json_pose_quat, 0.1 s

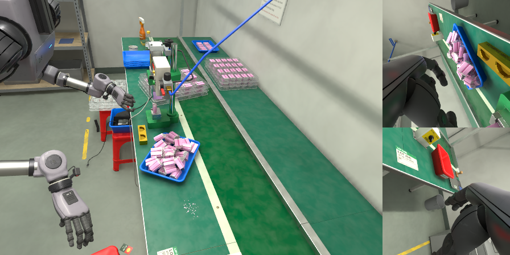R 189 -479 172, -19 -40 -90, 77 -62 12, 96, tips 15 -12 123, 26 105 124, 5 106 125, -16 106 122, -40 102 103. L 373 222 174, 90 6 -42, -7 100 -1, 29, tips 16 -16 109, 24 -76 110, 5 -43 74, -11 -40 66, -27 -38 60. Base. Camera 419 -916 912, 19 77 -61, 98 -17 8
{"right": {"position": [0.189, -0.479, 0.172], "rotation": [0.148, 0.884, 0.408, -0.174], "gripper": 0.096, "thumb": [0.015, -0.012, 0.123], "index": [0.026, 0.105, 0.124], "middle": [0.005, 0.106, 0.125], "ring": [-0.016, 0.106, 0.122], "little": [-0.040, 0.102, 0.103]}, "left": {"position": [0.373, 0.222, 0.174], "rotation": [0.536, -0.031, 0.843, 0.016], "gripper": 0.029, "thumb": [0.016, -0.016, 0.109], "index": [0.024, -0.076, 0.110], "middle": [0.005, -0.043, 0.074], "ring": [-0.011, -0.040, 0.066], "little": [-0.027, -0.038, 0.060]}, "base": [0.000, 0.000, 0.000]}

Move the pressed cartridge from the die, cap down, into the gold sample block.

{"left": {"position": [0.385, 0.256, 0.136], "rotation": [0.546, -0.056, 0.836, -0.007], "gripper": 0.031, "thumb": [0.016, -0.015, 0.109], "index": [0.023, -0.077, 0.110], "middle": [0.005, -0.044, 0.074]}}
